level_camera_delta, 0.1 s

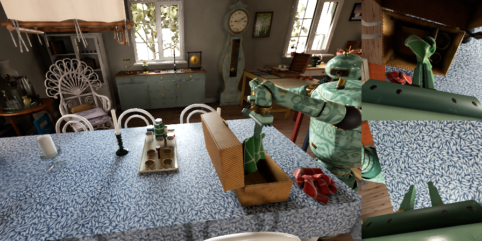R 557 530 1193, 0 91 -42, -100 0 -1, 30. L 340 423 681, -1 100 1, -11 -1 99, 2. Base. Camera 683, -1 44 90, 100 3 0

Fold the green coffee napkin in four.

R500500500 L511475499499500504498 B500500500
